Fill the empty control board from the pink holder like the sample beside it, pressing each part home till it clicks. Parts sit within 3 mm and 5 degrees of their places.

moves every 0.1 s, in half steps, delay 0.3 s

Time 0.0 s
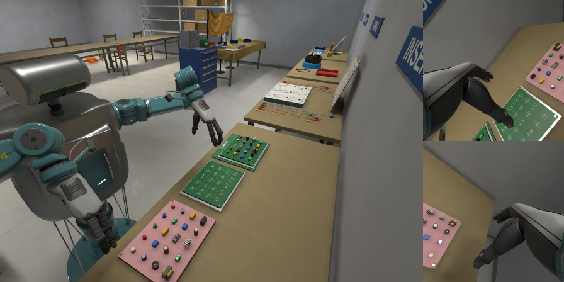C532 R442607326500600500574500433096t515488623i521606624m504606625e363582307 L500603419500600500426500568096t515512623i521394624m504394625e480595496

hold
R500496500 L500496500
R499486502e505502504 L499486502e501494496
R498472501e506498508 L498472501e499484496
R498460501e503486511 L498460501e497472495
R498450501e502476513 L498450501e498466491
R499450502498500499500e504476514 L499450502e499468487
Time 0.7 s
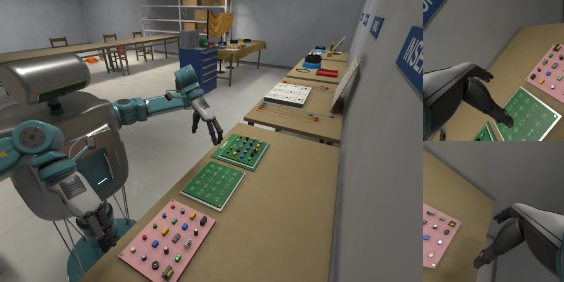C532 R442604326500600500574500433096t515488623i521606624m504606625e364582308 L500600420500600500426500567096t515512623i521394624m504394625e480594496

R502452501e502472513 L501452498e499468489
R500458500e499470512 L500458500e495466495
R500456500e499468512 L500456500499500498500e495464496
R500458500e499470512 L500458500e495464496
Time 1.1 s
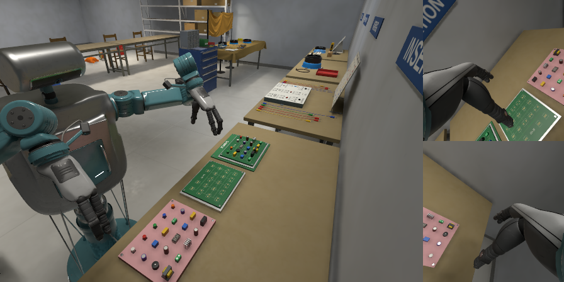C532 R442593326500600499574499433096t515488623i521606624m504606625e365576311 L500589420500600500426500568096t515512623i521394624m504394625e480586493

R500462500e499470512 L500462500500500500500e495464496
R500458500e499466512 L500458500e495460496
R500460500e499468512 L500458500e495462496
R500456500e499466512 L500456500e495462495
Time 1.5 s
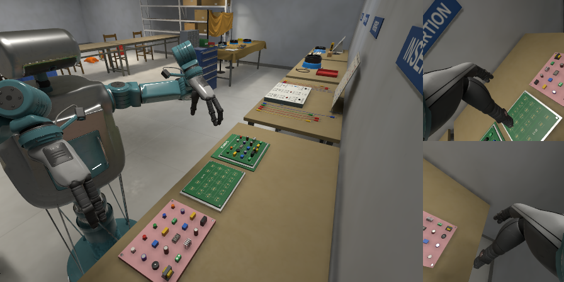C532 R442584326500600499574499433096t515488623i521606624m504606625e365569313 L500580420501600499426501568096t515512623i521394624m504394625e479579492

R501458498e499466512 L501458498e495460496
R501458498e499466512 L501458498e495460496
R502456501e502466513 L501456498e495460495
R502456501e502468513 L502456501e496462493
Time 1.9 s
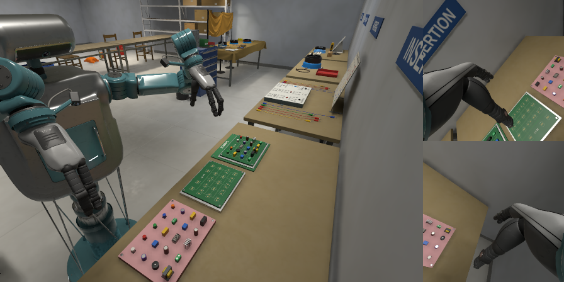C532 R442575326500600499574499433096t515488623i521606624m504606625e365562316 L500571420500600500426501567096t515512623i521394624m504394625e478570491

R502460499502500501500e502472513 L502460501e495464495
R501466498e501476511 L501468498e494464498
R501478498e503486511 L501478498e496474499
Re506502508 L502490499e498490493
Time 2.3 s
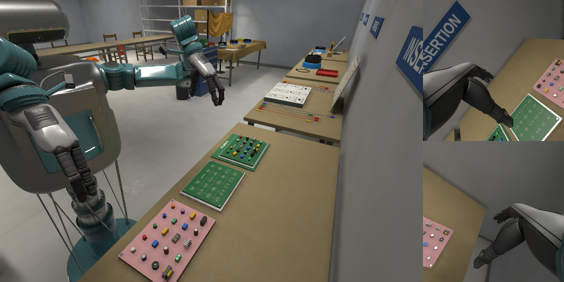C532 R442566326500600500574500433096t515488623i521606624m504606625e365555319 L500562420500600500426500567096t515512623i521394624m504394625e477562490

hold
hold
L500498500500500500500
hold
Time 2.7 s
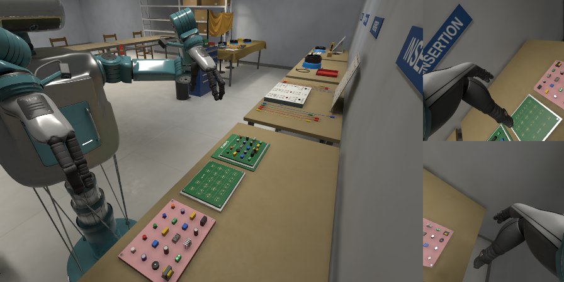C532 R442564326500600500574500433096t515488623i521606624m504606625e366554320 L500560419500600500426500567096t515512623i521394624m504394625e476560490

hold
B500501501
B502507503
B504517506
B506528510
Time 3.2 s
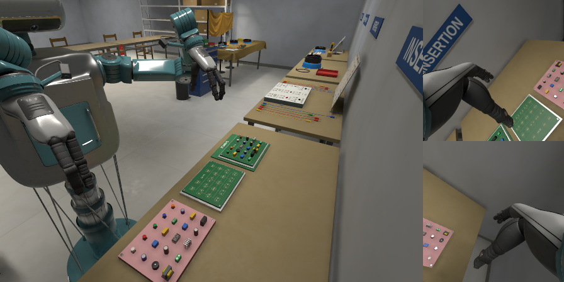C532 R442564326500600500574500433096t515488623i521606624m504606625e366554320 L500559419500600500426500567096t515512623i521394624m504394625e477560490

B508537514
B509545517
B511552519
B512558521
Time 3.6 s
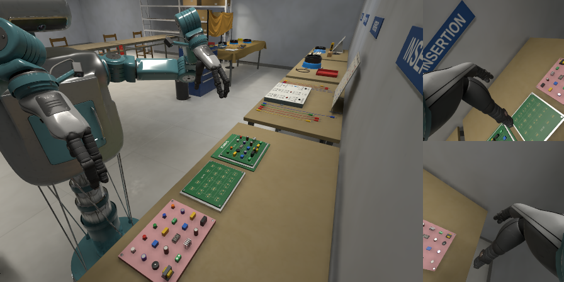C532 R452564332500600500575500434096t515488623i521606624m504606625e378554327 L507559427500600500425500566096t515512623i521394624m504394625e484560500

B513563523
B513565524
L499500502 B513566525
B513566525
